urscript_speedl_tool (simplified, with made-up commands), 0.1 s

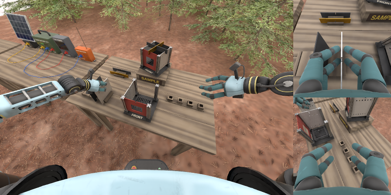R 283 340 316, -54 64 55, 71 0 70, 46, tips 19 -31 131, 19 31 131, -19 31 131, -19 -30 131. L -288 471 452, 24 71 66, 94 0 -34, 8, tips 18 12 131, 19 -13 131, -19 -10 131, -19 13 131. Base. Camera 596, 0 80 60, 100 0 0

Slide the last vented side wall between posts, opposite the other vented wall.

right: speedl(in_tool([0.000, 0.000, 0.000, 0.00, 0.00, 0.00]), a=5)
right: rq_move(149)
right: set_thumb([0.000, 0.000, 0.000])
right: set_index([0.000, 0.000, 0.000])
right: set_middle([0.000, 0.000, 0.000])
right: set_ring([0.000, 0.000, 0.000])
left: speedl(in_tool([0.000, 0.000, 0.000, 0.00, 0.00, 0.00]), a=5)
left: rq_move(252)
left: set_thumb([0.000, -0.012, 0.000])
left: set_index([0.000, 0.011, 0.000])
left: set_middle([0.000, 0.014, 0.000])
left: set_ring([0.000, -0.016, 0.000])
set_base([0.000, 0.000, 0.00])
